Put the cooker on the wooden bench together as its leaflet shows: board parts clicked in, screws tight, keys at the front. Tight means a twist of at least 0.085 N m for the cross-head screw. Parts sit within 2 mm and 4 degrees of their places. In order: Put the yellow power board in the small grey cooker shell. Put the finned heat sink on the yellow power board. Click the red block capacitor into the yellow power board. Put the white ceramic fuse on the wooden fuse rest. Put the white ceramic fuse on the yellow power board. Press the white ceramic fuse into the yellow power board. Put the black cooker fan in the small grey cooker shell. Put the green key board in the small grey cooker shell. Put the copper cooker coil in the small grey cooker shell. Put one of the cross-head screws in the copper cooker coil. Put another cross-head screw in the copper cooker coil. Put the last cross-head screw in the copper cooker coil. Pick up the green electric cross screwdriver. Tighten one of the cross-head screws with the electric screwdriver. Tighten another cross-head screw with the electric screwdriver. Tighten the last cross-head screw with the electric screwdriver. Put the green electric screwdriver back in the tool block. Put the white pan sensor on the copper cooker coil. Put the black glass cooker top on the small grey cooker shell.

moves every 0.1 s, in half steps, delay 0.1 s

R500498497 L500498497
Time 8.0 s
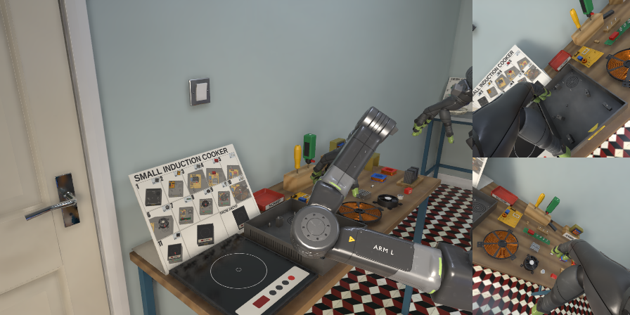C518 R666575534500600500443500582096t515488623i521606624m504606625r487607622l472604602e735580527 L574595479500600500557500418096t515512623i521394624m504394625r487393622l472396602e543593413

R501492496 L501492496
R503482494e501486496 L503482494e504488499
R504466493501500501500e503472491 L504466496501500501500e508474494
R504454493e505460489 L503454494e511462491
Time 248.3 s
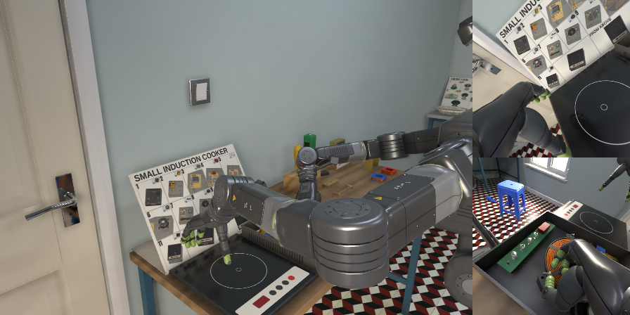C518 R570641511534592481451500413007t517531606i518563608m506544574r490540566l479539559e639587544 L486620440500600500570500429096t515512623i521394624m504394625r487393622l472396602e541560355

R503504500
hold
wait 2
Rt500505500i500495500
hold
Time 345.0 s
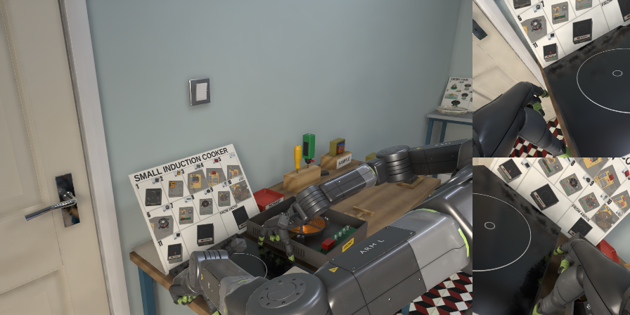C518 R530647479498600503428497570072t515488623i515606623m506544574r490540566l479539559e620585495 L479649427513598517571503430072t515512623i516394624m506457575r490460566l479461560e520575334

hold
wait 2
R499502499494502506500
R494502494492502509500
R496500493i500498501 L509496505
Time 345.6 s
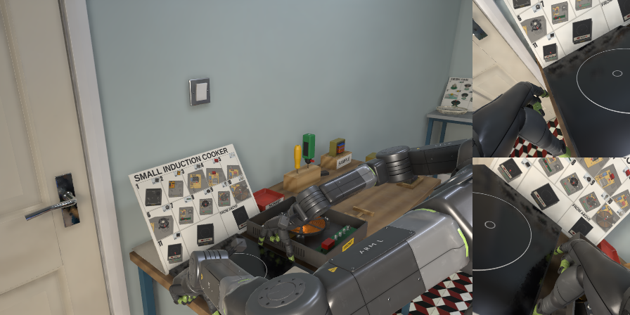C518 R530647479497600502429497570072t514487623i515606623m506544574r490540566l479539559e621586495 L479648427513598517571503430072t515512623i516394624m506457575r490460566l479461560e520575334

R496498493494500503500 L513496510
R494498492t503501501i501499501 L513498510
R496498490499500501500i501500500 L511498508
R494498489t505502501 L511498508
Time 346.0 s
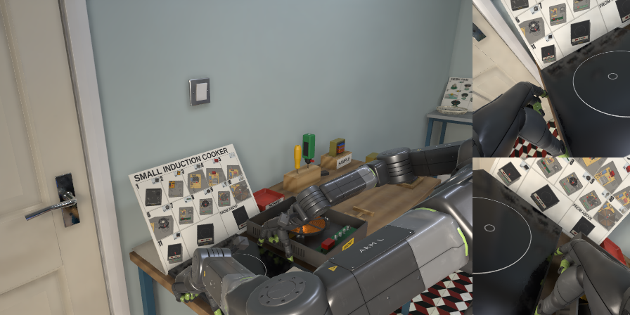C518 R529648479495600498429497570073t512486622i514605624m506544574r490540566l479539559e621587495 L480648428512598517571503430072t514512623i515394624m506457575r490460566l479461560e520576335

R494500489i502501500 L511498508500500500500t503500500
R496500487t507503502i503502500 Lt505500500
Rt507504502i504502500 Li503500500
Lt507501501i504500501
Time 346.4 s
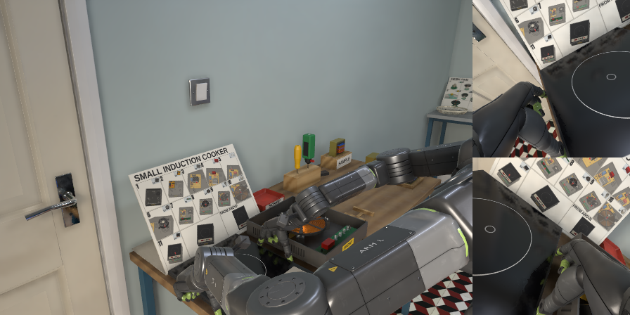C518 R529648478494600499429497571073t510486622i513605624m506544574r490540566l479539560e620587495 L481648429512598516572503430071t511512623i513394623m506457575r490460566l479461560e520576335

Rt510503502i505501500l501500500 Lt508501501
Rt511503501 Li505500501
Rt512503501i505501500 Lt509500500
R496492490t513503501i506501500 L507492507i505501501
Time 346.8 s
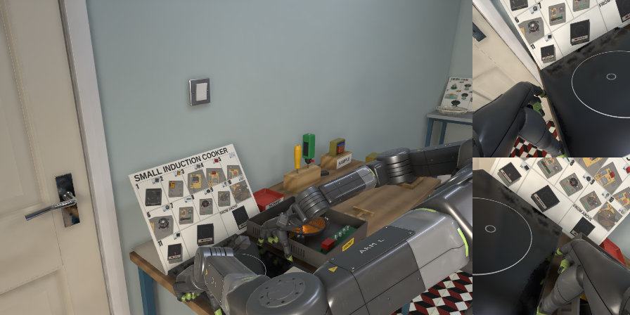C518 R529648478495600499429497571071t511488622i514605624m506544574r490540566l479539560e620587495 L481648428512598516572503430072t512512623i513394623m506457575r490460566l479461560e520576335

R496476487t513503502 L509476508t510500500i506501501
R496456487t513505502 L510456510t510501500
R497440489t512504502 L513442510t511500501i506501501
R497434489t512504501i504503499 L516436510t512500500
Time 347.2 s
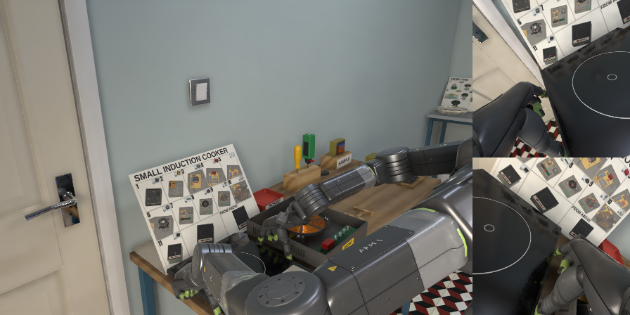C518 R529643478495600499429497571071t514488623i515604624m506544574r490540566l479539560e621584496 L480644428512598516572503431072t512512622i514394624m506457575r490460566l479461560e520573333

R497434489e487466504 L516436510
R494436489 L513438510t512500500i506501501
R494440489t513504501i504503499 L513444510t512500500
R496450487 L512452511t514500500
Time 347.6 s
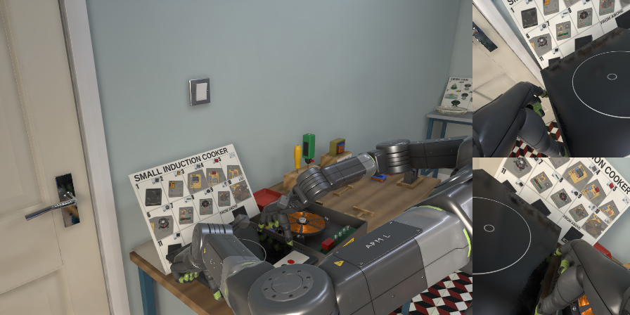C518 R529632478495600499429497571071t514488623i516604624m506544574r490540566l479539560e620579498 L480632428512598516572503431072t514512622i515395624m506457575r490460566l479461560e520570331

R496468487t514504501i504504499 L514472511
R496484487 Lt513499500
R496490487t515503500 Lt512497500
Ri503502500 Lt510497500
